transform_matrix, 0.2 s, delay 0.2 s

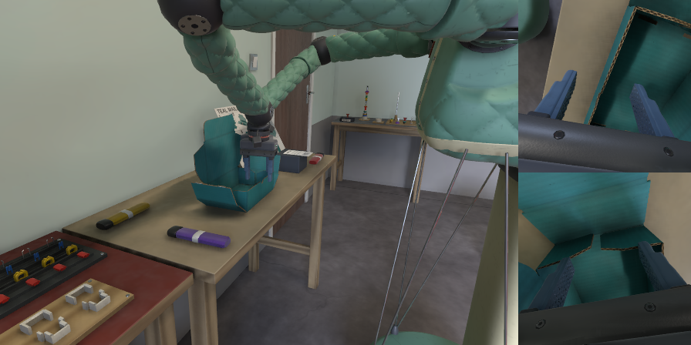R 676 -127 859, -1 1 -100, -100 7 1, 76. L 621 17 873, 0 0 -100, 100 3 0, 64. Base. Camera 296 978 1202, 30 -91 -30, -95 -32 0
right matrix: -0.074 -0.997 -0.012 0.676 -0.997 0.074 0.009 -0.127 -0.008 0.013 -1.000 0.859; gripper: 0.076
left matrix: -0.031 1.000 0.003 0.621 1.000 0.031 -0.003 0.017 -0.003 0.003 -1.000 0.873; gripper: 0.064
base: 0.000 0.000 0.000

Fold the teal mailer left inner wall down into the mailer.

right matrix: -0.076 -0.997 -0.018 0.675 -0.997 0.075 0.008 -0.128 -0.007 0.019 -1.000 0.853
left matrix: -0.435 0.901 -0.003 0.616 0.901 0.435 -0.004 0.090 -0.003 -0.005 -1.000 0.921
